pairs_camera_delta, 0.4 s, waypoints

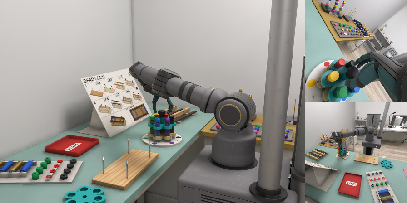R 43 44 1369, 0 97 23, 99 3 -14, 47, tips 13 9 105, 18 70 106, 3 69 105. Base. Camera 501, -1 -97 -23

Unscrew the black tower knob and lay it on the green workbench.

grip=-31 thumb thumb_x=+1 thumb_y=+21 thumb_z=-3 index index_x=+0 index_y=-16 index_z=-2 middle middle_x=+0 middle_y=-11 middle_z=-1 | base forward=+0 left=+0 turn_left=+0.0
